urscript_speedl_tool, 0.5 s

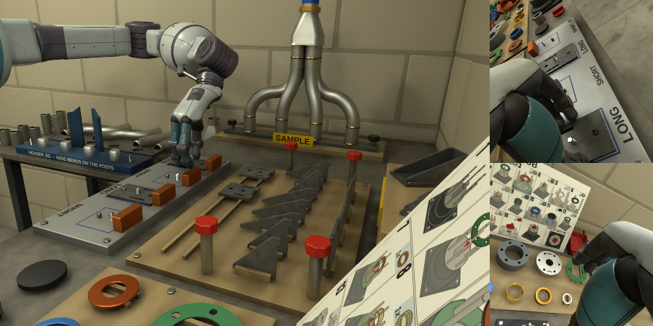R -342 -27 210, 0 100 0, 71 0 -71, 119, tips 21 -14 152, 30 130 154, 6 130 155. L -127 266 809, -1 100 0, 31 0 95, 48, tips 21 -25 153, 30 -93 154, 6 -93 154. Base. Camera 295, 1 33 94, 100 -2 0

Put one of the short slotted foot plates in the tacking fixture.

speedl(in_tool([0.000, 0.000, 0.000, 0.00, 0.00, 0.00]), a=5) # right
rq_move(0) # right
set_thumb([0.000, 0.000, 0.000]) # right
set_index([0.000, 0.000, 0.000]) # right
set_middle([0.000, 0.000, 0.000]) # right
speedl(in_tool([-0.006, -0.005, -0.042, 0.00, 0.00, 0.00]), a=5) # left
rq_move(147) # left
set_thumb([0.000, -0.003, 0.000]) # left
set_index([0.000, 0.000, 0.000]) # left
set_middle([0.000, 0.000, 0.000]) # left
set_base([0.000, 0.000, 0.000])
